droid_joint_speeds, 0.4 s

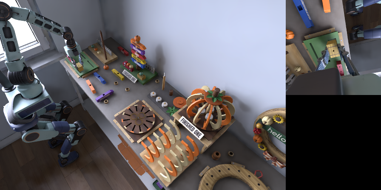R joints -59 19 -56 126 22 45 78, 390 57 74, 0 0 -100, -100 0 0, 34. Torso joints 219. Base. Camera 90 -1091 1053, 39 49 -78, 77 -64 -1

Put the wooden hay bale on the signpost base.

[0.03, 0.02, 0.02, 0.01, 0.03, -0.03, -0.03, 0.84, 0.000, 0.000, 0.000, 0.000]
